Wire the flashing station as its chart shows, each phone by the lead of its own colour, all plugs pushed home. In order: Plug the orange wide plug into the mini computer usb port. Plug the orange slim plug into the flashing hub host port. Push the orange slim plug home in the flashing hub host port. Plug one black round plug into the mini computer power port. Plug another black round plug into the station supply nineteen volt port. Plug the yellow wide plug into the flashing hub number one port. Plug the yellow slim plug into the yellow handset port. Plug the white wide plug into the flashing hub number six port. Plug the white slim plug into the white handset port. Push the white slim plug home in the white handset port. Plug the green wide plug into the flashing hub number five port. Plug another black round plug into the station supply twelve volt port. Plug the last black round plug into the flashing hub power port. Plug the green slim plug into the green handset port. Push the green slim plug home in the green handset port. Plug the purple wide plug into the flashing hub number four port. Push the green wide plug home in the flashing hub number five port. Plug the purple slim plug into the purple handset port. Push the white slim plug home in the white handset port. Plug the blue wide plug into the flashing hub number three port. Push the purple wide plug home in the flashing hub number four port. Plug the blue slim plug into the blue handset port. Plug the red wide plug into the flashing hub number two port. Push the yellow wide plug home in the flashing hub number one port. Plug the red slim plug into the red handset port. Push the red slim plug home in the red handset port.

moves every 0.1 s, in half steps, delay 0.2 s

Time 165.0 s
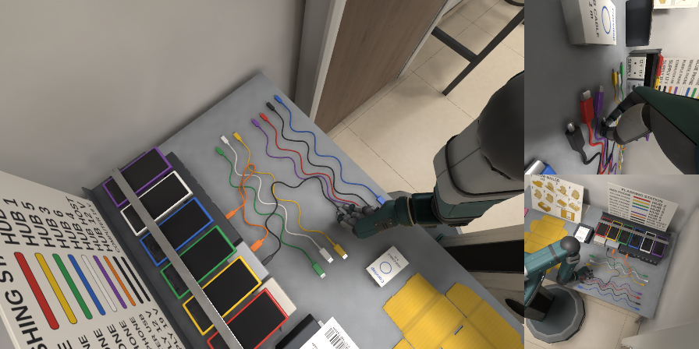C571 R541677278452572551427500432000t515536625i516558626m507544571e555553273

R500500500498502496500
R497498499486512487500
R493494499472524479500
R491494500466532475500t500504499
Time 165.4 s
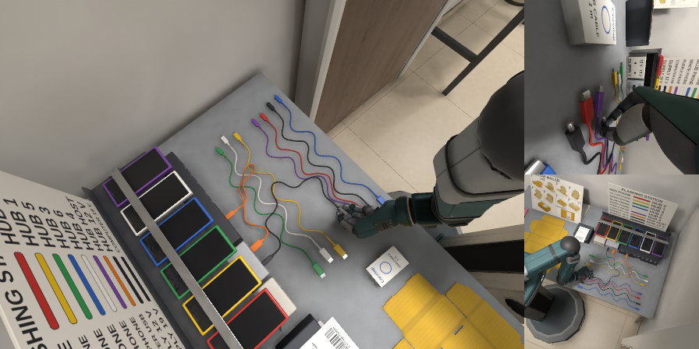C571 R541677278453572551427500432000t515536624i516558626m507544569e555553273

R490494499464536476500i501496499
R490494499463538479500t500504499
R488496500465540483500
R488496502465542487500m500500501
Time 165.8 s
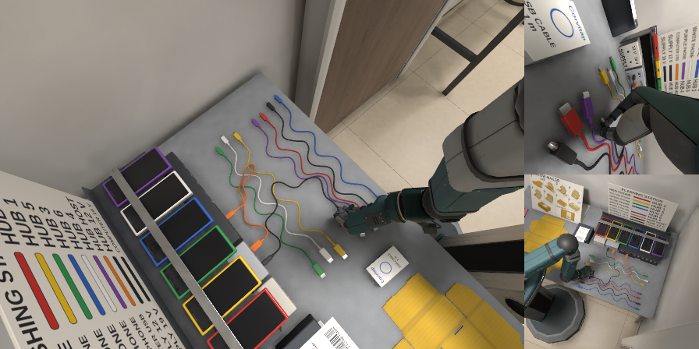C571 R541676278475588540414499448001t515535624i516557626m507544569e556543275

R489496504466544489500t501503499i500496499
R491498505467544491500
R491498505468544495500
R491498505468546499500
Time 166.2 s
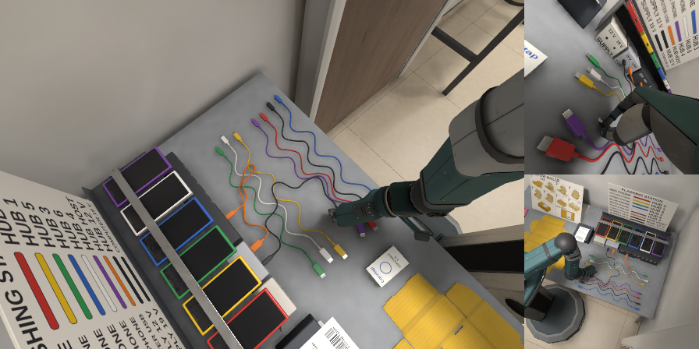C571 R539676277494597522403499476001t515535624i516557626m507544569e558537277

R492500507469546501500
R495500507470546503500
R496500509469546506500
R498502508468546508500
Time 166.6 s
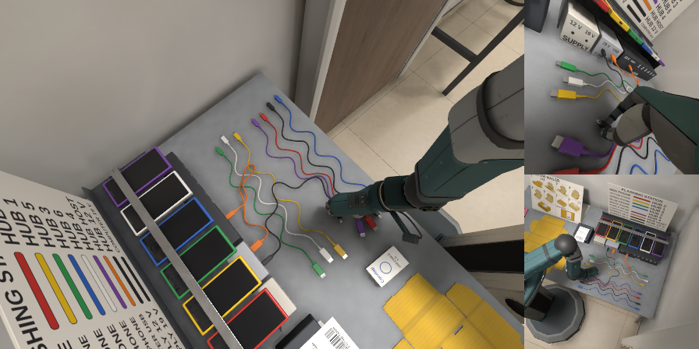C571 R538676277499600499400499508001t515535624i516557626m507544569e558536280

R499502510468544513500
R500504509469544515500
R501504511467542516500
R503504510468540520500
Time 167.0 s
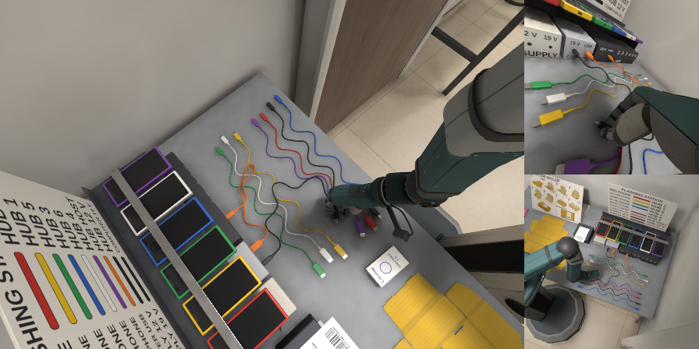C571 R536676278490597479408499540001t514534624i516557626m507544569e558539282

R503504510468538525500
R505506509470536528500
R505508509469534531500
R507510508469530535500
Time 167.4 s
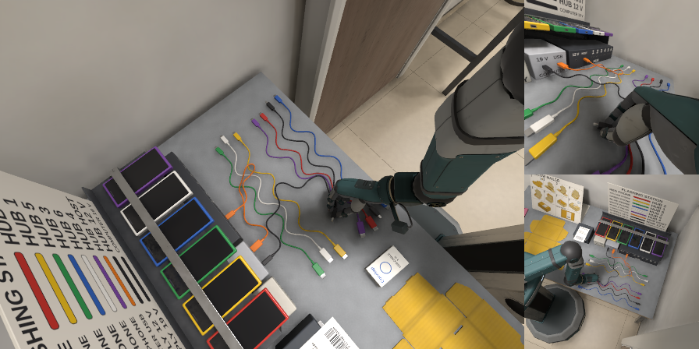C571 R536676279469588463424500565001t515534624i516557626m507544569e556546285

R508510507468528538500
R507512505470524541500
R506512506472520540500
R506512506481512528500
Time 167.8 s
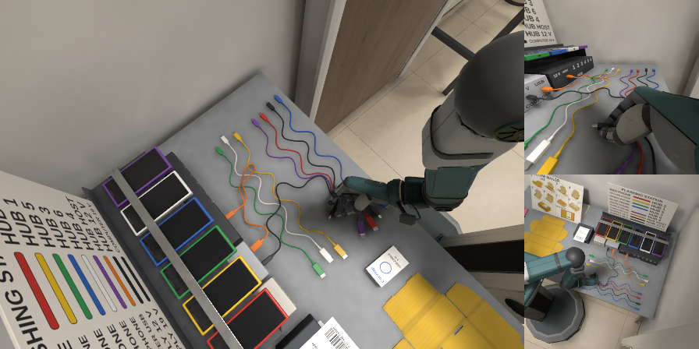C571 R536677280441568456440500580001t515534624i516558626m507544569e555561286

R504510503492506514500
R501508502
hold
hold
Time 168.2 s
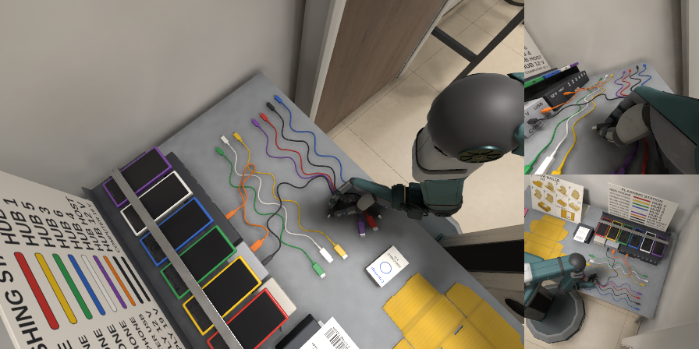C571 R536678280425547454448500585001t516534624i516557626m507544569e556575287

Rt499506499i500496499m500500501
Rt500510497i501491497m499500500
R501506502502500499500t500515496i502487495m500500497
Rt500516495i502486495
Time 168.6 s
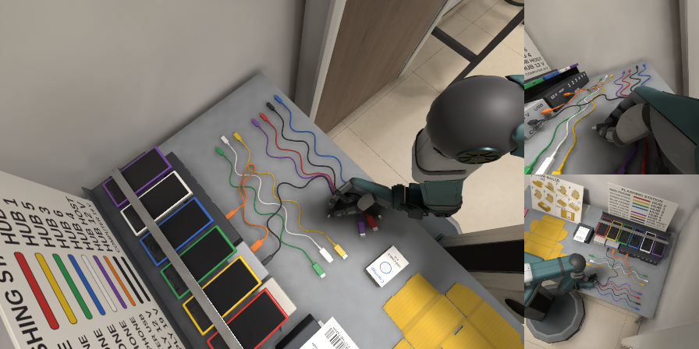C571 R536678281425547454448500585001t517534624i516557626m507544570e557575287

hold
Rt499514496m500500497
R500502500m500500497
R500484500
R500462500t499514495m500501498
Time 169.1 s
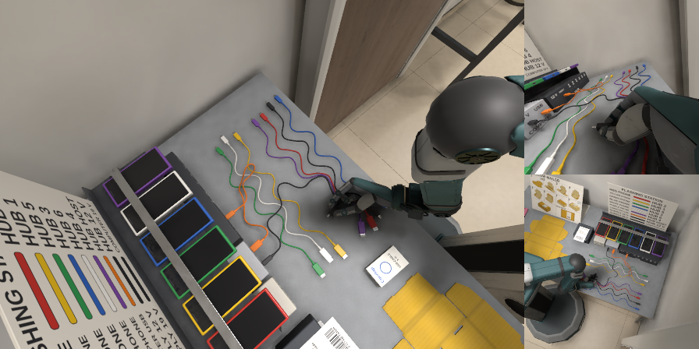C571 R536678281424546454448500585000t517535624i516557626m507544566e557575287

R494446501t500512496i502488496m500501498
R488440502t500508497i501492497
R470430503499500498500t500506498i501493498
R452418504498500496500m500500501
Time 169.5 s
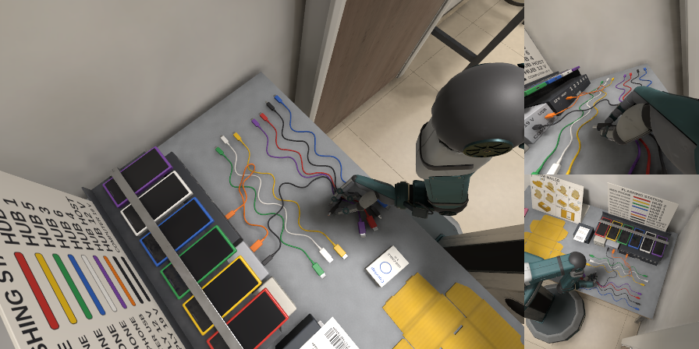C571 R536671281425547454448500585000t515536625i516557626m507545563e556569287

R431424504497498495500
R419440506498498492500t501509497i502492497
R404466507498498492500t500507498i501493498
R396480509498500492500t500509498i501492497
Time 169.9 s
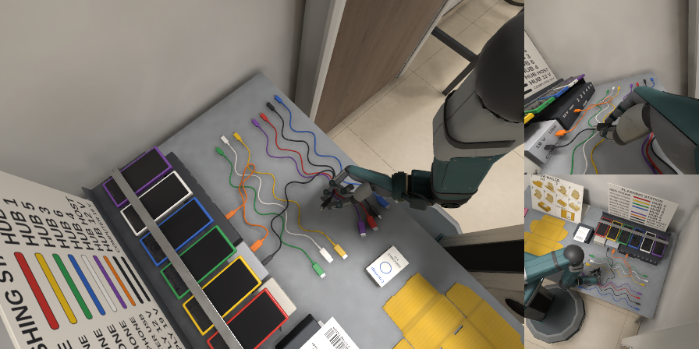C571 R527656282426548453448502585001t515535625i516557626m507545563e556549286

R396476509497500490500t500510497i501491497
R407466510498500492500t501511497i502489496m500500499
R442472507t501513496i502488496
R478488505501500497500t501514495i502487495
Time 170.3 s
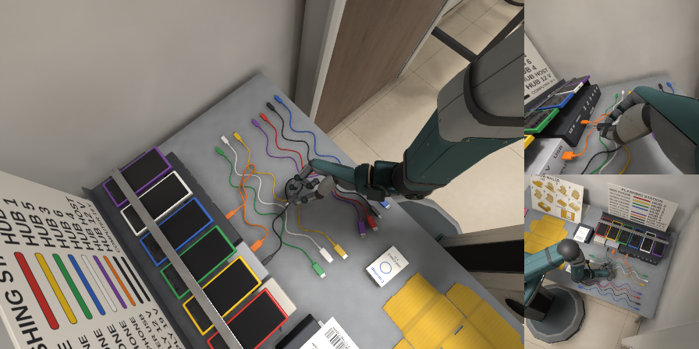C571 R506651283429552452447507585001t515535625i516557626m507545564e559536285

Rt501513496i502488496
R501500502t500508497i501492497
Rt500506498i501494498
Rm500499501 B499500500
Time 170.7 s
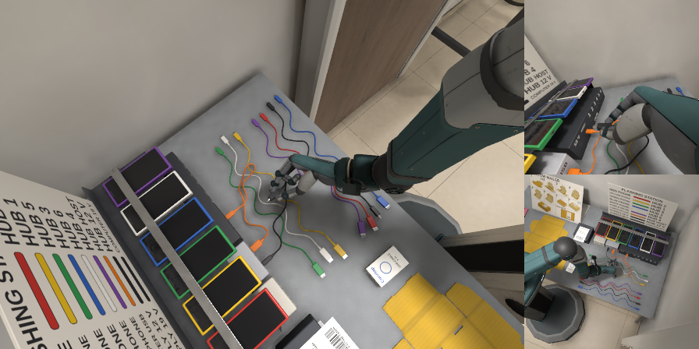C571 R499647284431553451447509585000t515536624i516557626m507545563e560532285

B491500500
B478500498
B462500496
B450500495
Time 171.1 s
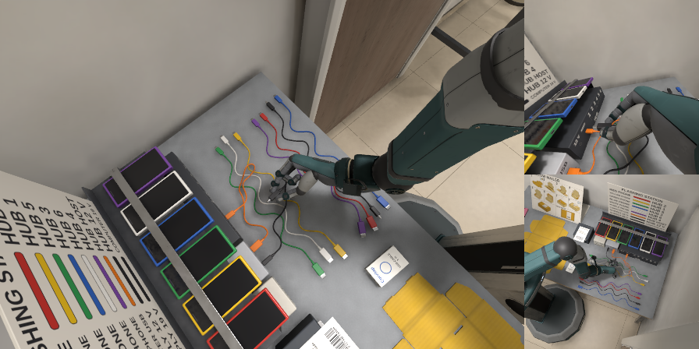C571 R499647283431553451447509585001t515535624i516557626m507544564e561532284

R504498498 B441500494
B438500494
B439501493
B444501494
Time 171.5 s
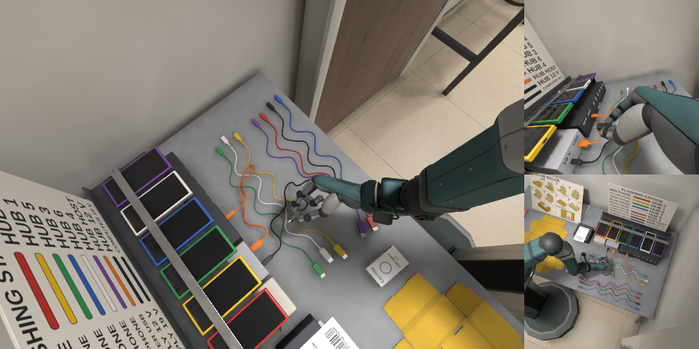C571 R512647270430553452448509585001t515535624i516557626m507544564e574532270

B453500496
B466500499
B482500499
hold
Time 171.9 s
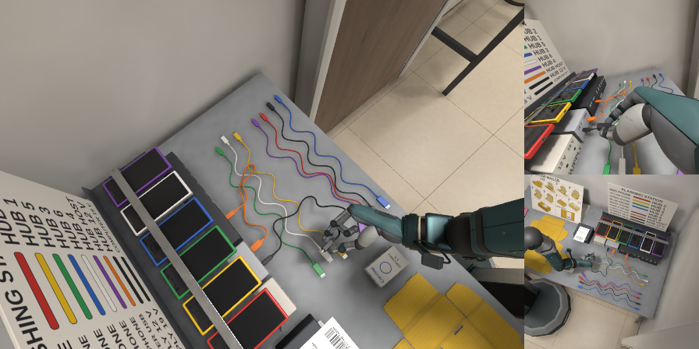C571 R528647255429553453450508586001t515535624i516557626m507544564e589532254

hold
hold
hold
hold
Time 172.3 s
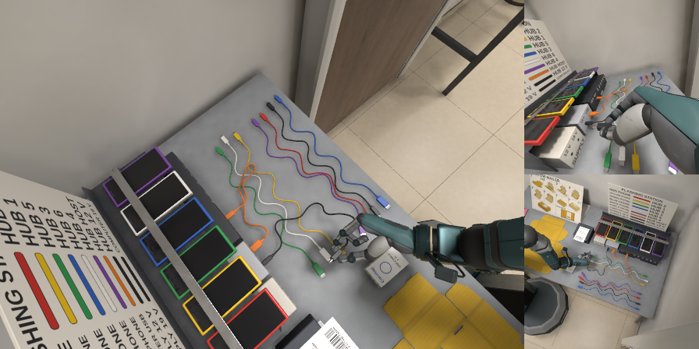C571 R530647252429553454450509586001t515535624i516557626m507544564e592532251

hold
R493504499
R464518488500496500500
R433538478500494500500
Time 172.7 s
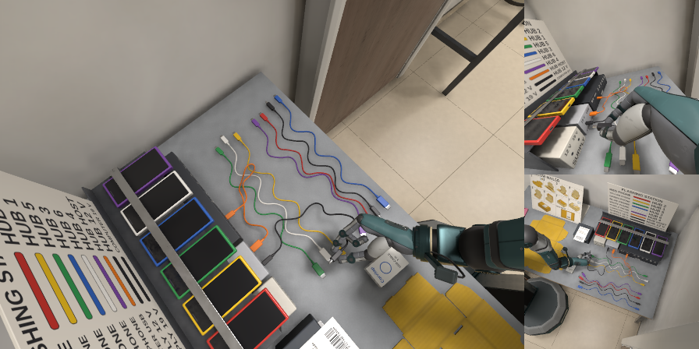C571 R530647252429553453450508586001t515535624i516557626m507544564e592532251

R420558475500494500500t500508498i501493498m500500501
R429566479500494500500t501510497i502491497m500501500
R447568483500496500500t501511497i502490497
R461564487t501512496i502489496m500501499
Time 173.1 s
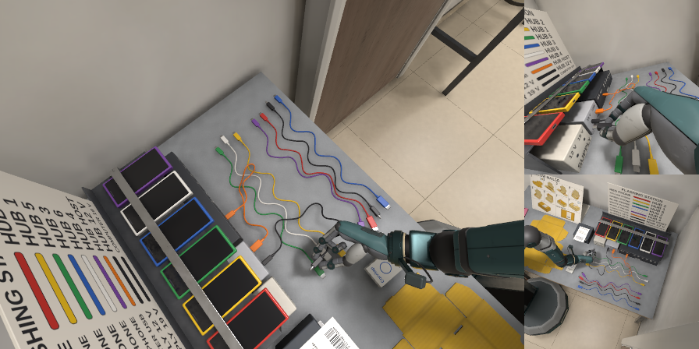C571 R521652249431553451447509584001t515535624i516557626m507544564e589540248

R474550489500498500500t501513496i502487496m500500499
R481534490500498500500t501514495i502486494
R483522489500498500500i502486495
R484518488500498500500t501510497i501490497m500500499
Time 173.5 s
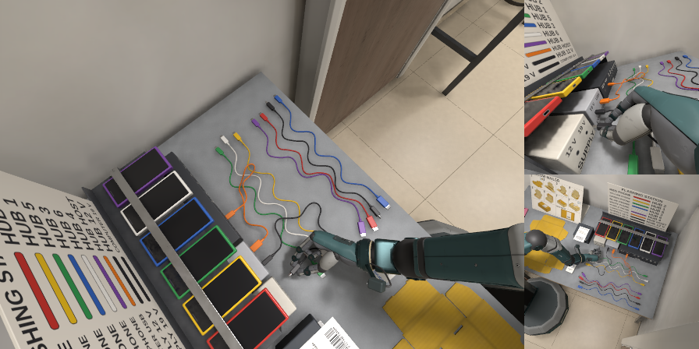C571 R510667245432553449444509583000t516536624i517557626m507545564e586554246

R489510492t500507498i500494498
Rm500500501
hold
hold
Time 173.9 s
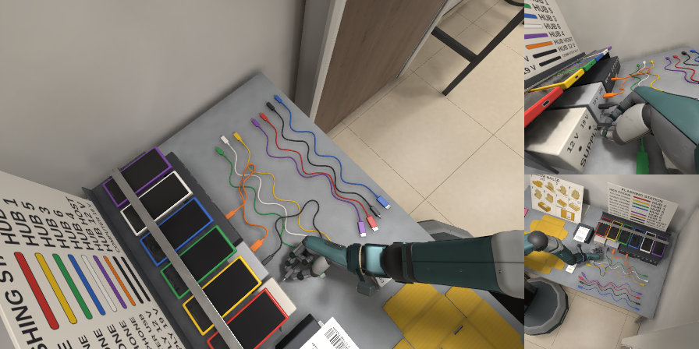C571 R507671242433553448443509582000t516536624i516557626m507545563e586559245

hold
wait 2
R495500496505496497500
R491500491509494495500
R489500492507494496500
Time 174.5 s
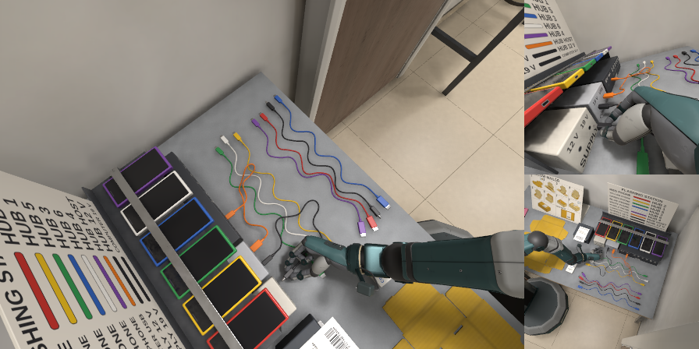C571 R507671242433553448443509582001t515535624i516557626m507545564e586559245

R492500493505496497500
R494500494
R495498496502498499500
R498500496
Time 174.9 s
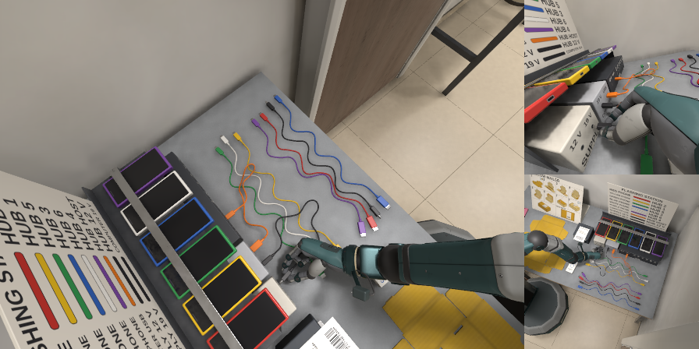C571 R505671241436557448440507580001t515535624i516557626m507545564e585558244

hold
hold
hold
hold
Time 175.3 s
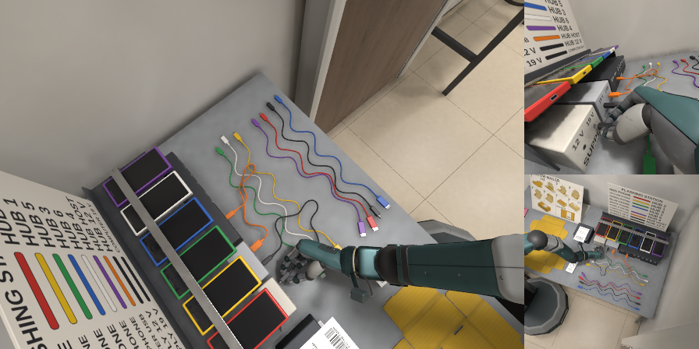C571 R505671240437558448440506580001t515535624i516557626m507545564e585558244

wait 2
Ri501492498
Rt501508498
R500498500i501492497
hold
R498498496
R496498493
R496498493t501509497i501492497m500500499
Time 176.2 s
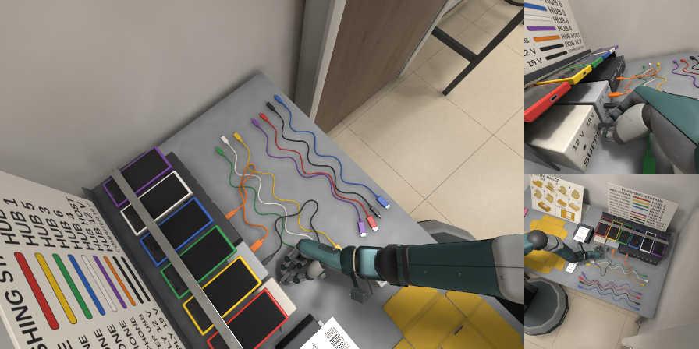C571 R505671240437558448440506580001t515535625i516557625m507545564e585558244

R494498494t502511497i502490497
R495500496500500500500t503512496i502488496
Rt503513496i502486496
Rt503514495i502484494
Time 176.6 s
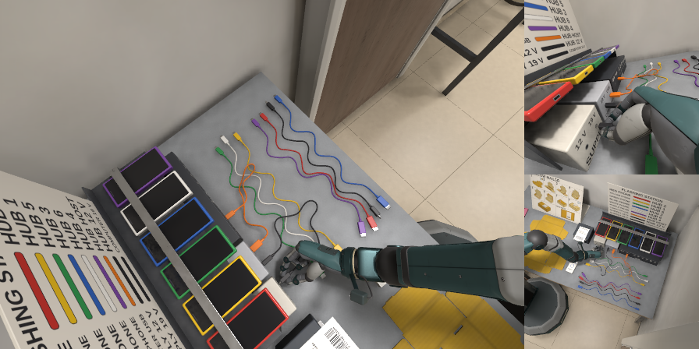C571 R504671240437558447439507579000t514536624i516557625m507545564e585558243

Rt503516494i503483493
hold
hold
hold
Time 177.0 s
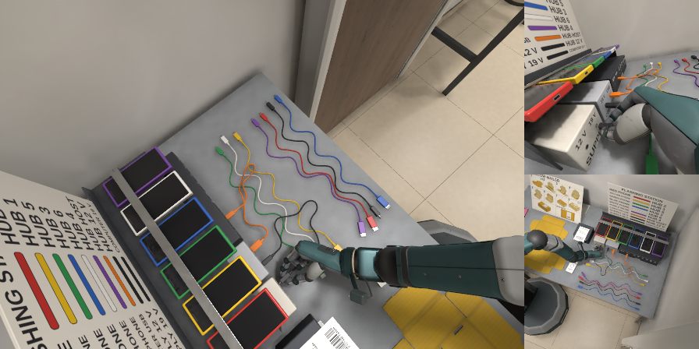C571 R504671240438558447439507579000t514536624i516557625m507545563e585558243

Rt505523490i505476489
Rt505529487i506471485
R497500495
R495498491500498500500i506470485
R492498490
R492500489
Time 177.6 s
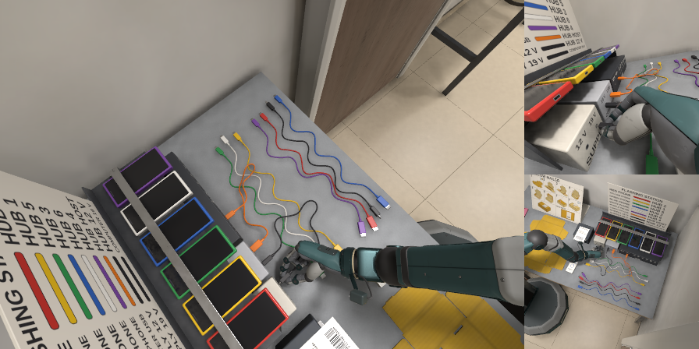C571 R504671239438558447439507579000t514537624i516556625m507545563e585558243

R492500489501498502500
R489500488
R488500486
R487500484500498500500
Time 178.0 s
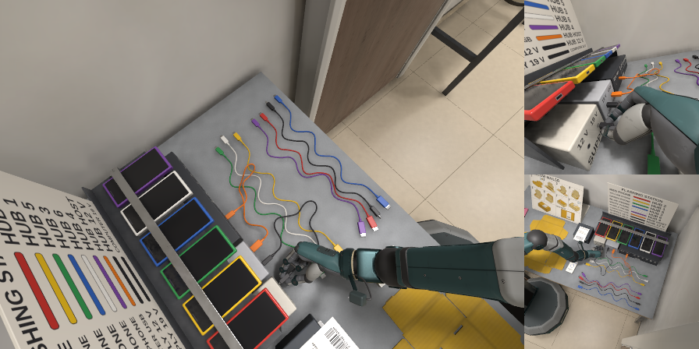C571 R504671239438558447439507579000t514538624i516557626m507545563e585558243

R487500484t508527487
R488502486
hold
hold
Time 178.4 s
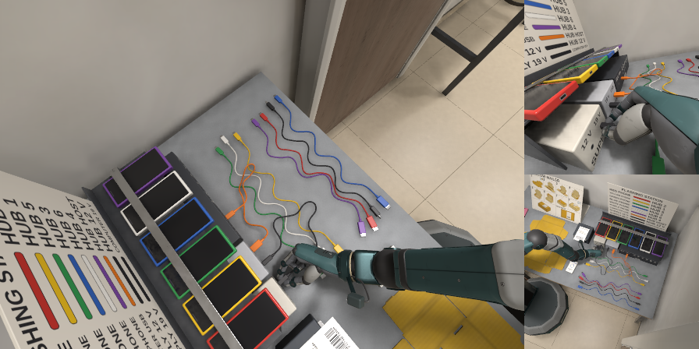C571 R503670238438558447438507578000t513538623i516557626m507545563e585558242

hold
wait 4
R493500492
R495500496
R497500499t509526488
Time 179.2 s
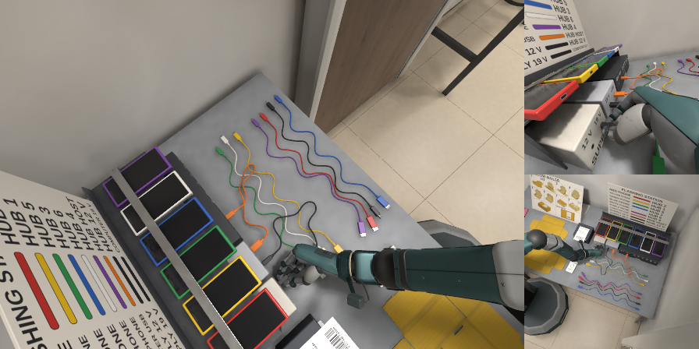C571 R503670238438558447438507578000t513539623i516558626m507545563e585559242

R500500500
R499500498498500501500
R499500498t506521492i505476489
R497500499t501507498i501491497
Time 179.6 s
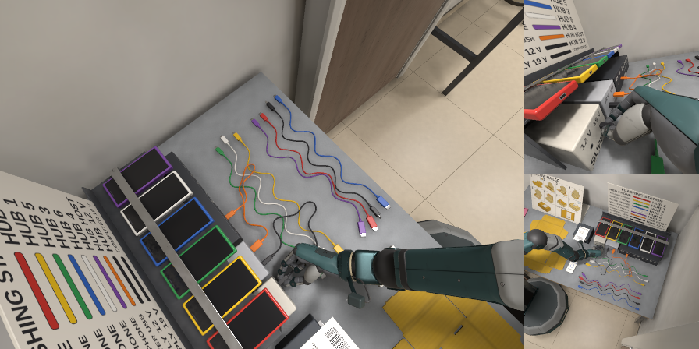C571 R503671238438558447438506579000t515538623i516557626m507545563e585558243

R497500499500500500500t500499500i500501500
R497500499t500497500i500504500
Rt500497500i499505500
Ri500503500
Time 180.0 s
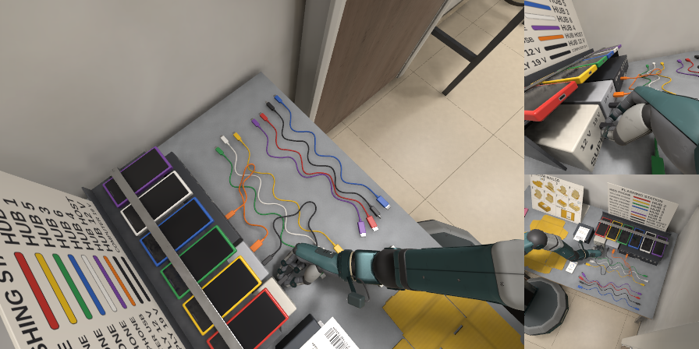C571 R503670238438558447439507579001t514536624i516559626m507545563e585558243

hold
hold
R504488503
R508476507t500494500i499505500m500500502
R516460512500502500500t501494500m500498504
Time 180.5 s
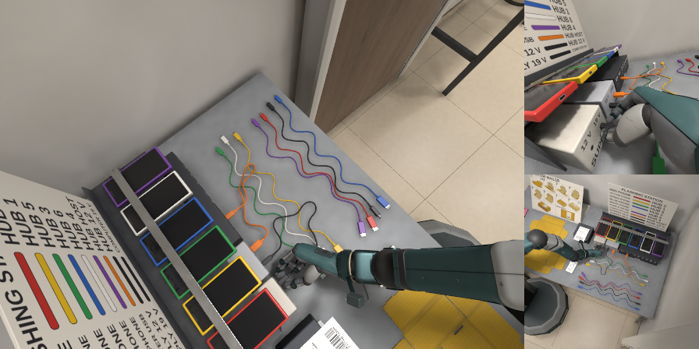C571 R502670238438558447439507579005t514534624i516562626m507545563e585559243

R523452517503502501500t501494500m500497506
R527448520511498499500m499500505
R528448519523490496500i500500499m500500504
R528456514537482496500m500499503
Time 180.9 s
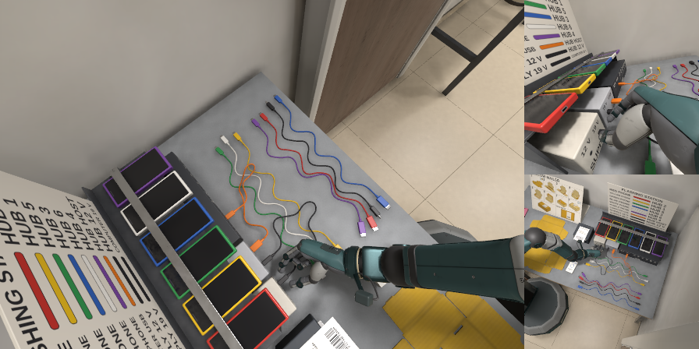C571 R505665240437558448440507579011t514529624i515566626m507544566e586551244

R526468511547474495500m500499504
R523476508551472493500m500500502
R523478508551470493500m500501502
R523482505551470493500
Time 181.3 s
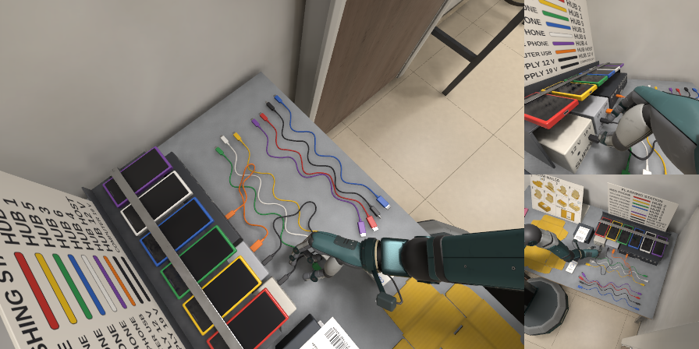C571 R512655244444571457431490572012t515527624i515567625m507542572e588539246

R523486505550470491500
R523490505550470491500m499501501
R525494504550468491500
R525496504551468493500
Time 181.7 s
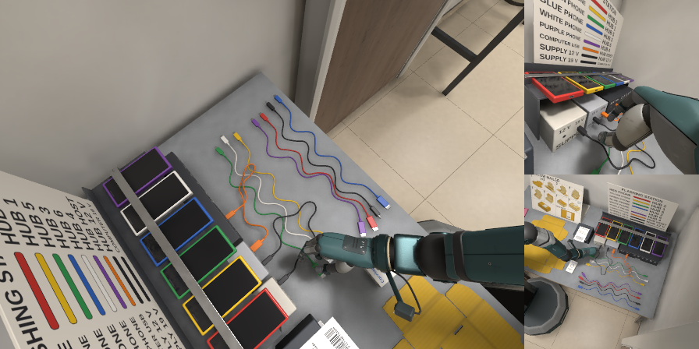C571 R517652247456586475417472548013t515527624i515567625m507543573e591532246

R525498504551468493500
R525500504548468492500
R525502504548468492500
R526508506548466492500
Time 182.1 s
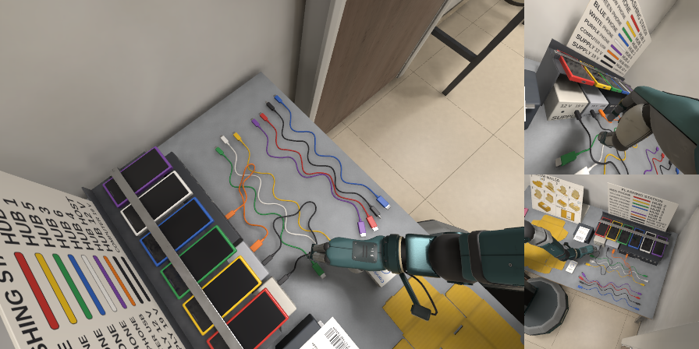C571 R522651249464593498408465517013t515527624i515567625m506544574e592528246

R526514506549466494500
R526526506549466494500
R528536505548466492500
R529544507548466492500
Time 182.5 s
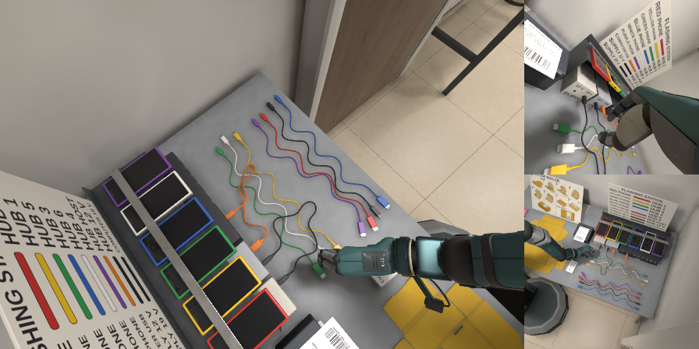C571 R528653251467591523406470483013t515527624i515567625m506544574e593527245

R527546508547466495500
R529550507547466495500
R527546508545468494500
R517530506529480495500
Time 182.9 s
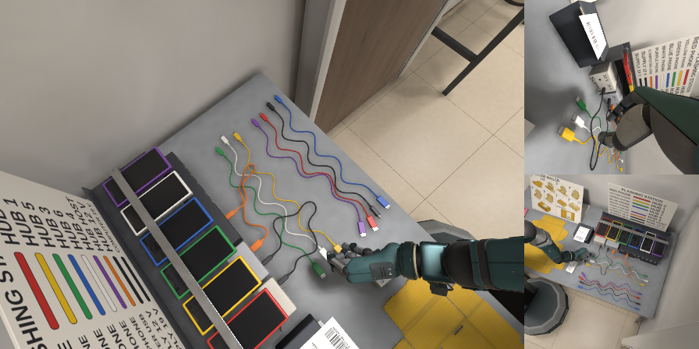C571 R533660253464583542412484456013t515527624i515567625m506544574e590533245

hold
hold
R500498500500500500500
hold
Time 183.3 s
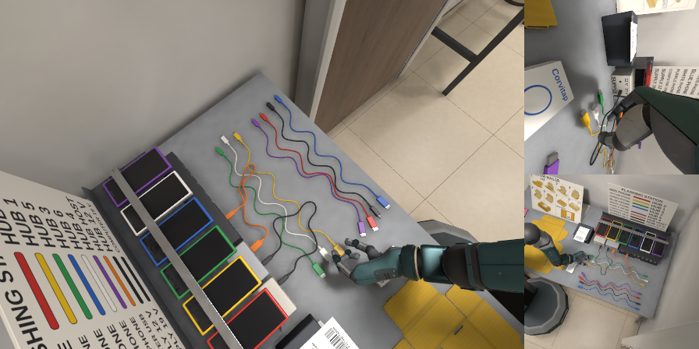C571 R537667255457572555421500439013t515527624i515567625m506544574e589538245

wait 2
R504516498t500501500i500499500
R507532496t501505499i501495499m500500498
R508538498t500501500i500499500m501500500
R505532497t501504499i501496499m500500499
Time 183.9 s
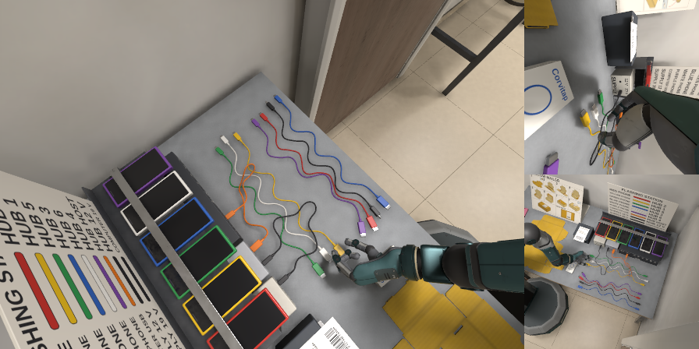C571 R537668254457572555421500439013t515527624i515567625m506544574e588539245

R504526498t500499500i500501500m500500501
R502520499t500503499i500496499m500500499
R502518499500500500500t500502500m500500497
R500516500
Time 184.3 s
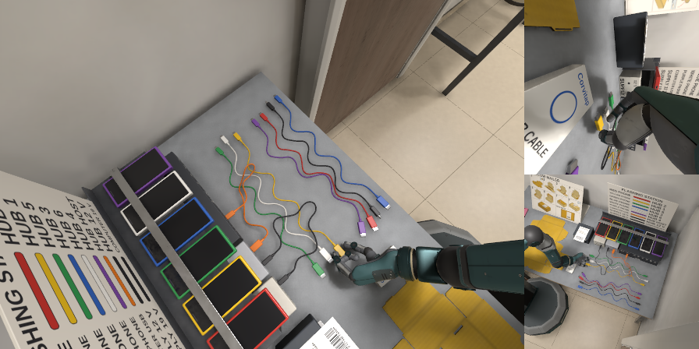C571 R538674254457572555421500439008t515530623i516564624m506544573e587546245

Rt500502500m500500497
Rt500496501i499504501m500500502
Rt501497501m500500504
Rt501502500i500499500m500500502
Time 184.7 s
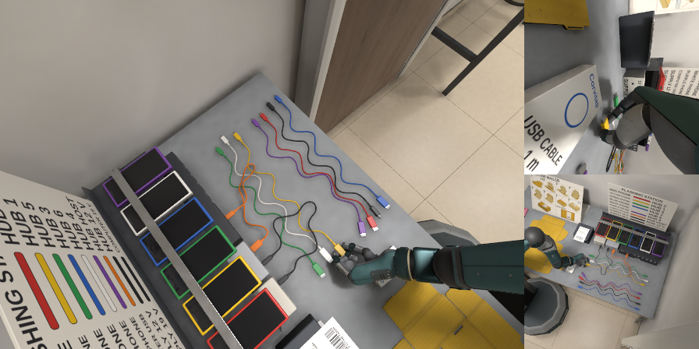C571 R538677254457572555421500439005t515532623i516562624m506544570e586549245

Rm500500498
Rt501504500i500498500
Rm500500497
R500504500i500498500m500500497
Rt501504499i500497500m500500497
R500504500496502497500m500500497
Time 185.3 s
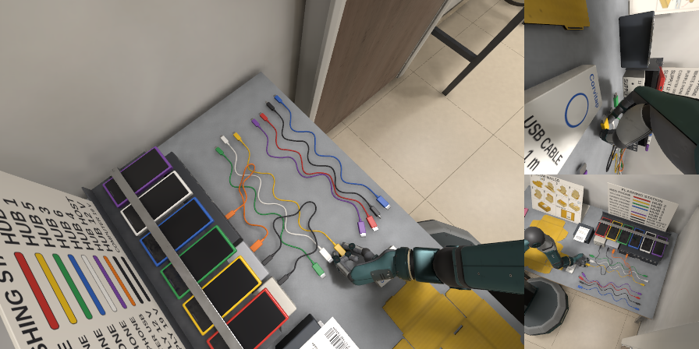C571 R538677254457572555421500439005t514532624i515562624m507543570e586549245

R499500503484512488500t501505499i500496499
R496498505471524480500
R494498506462532477500
R495498507463536479500
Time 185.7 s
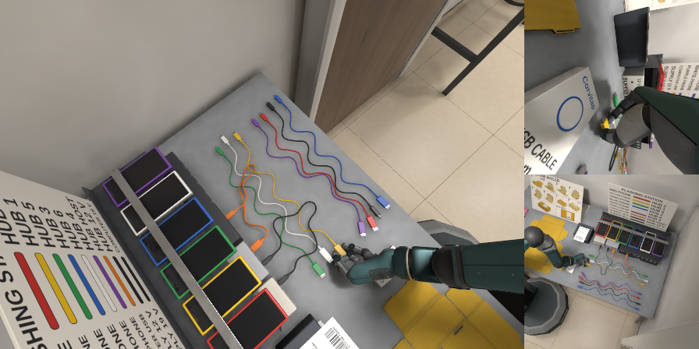C571 R538677254463577552418499443004t514533624i515561625m507544567e587547245

R497500506463538482500
R495500507464540484500
R496500509464542488500
R496500509464544492500
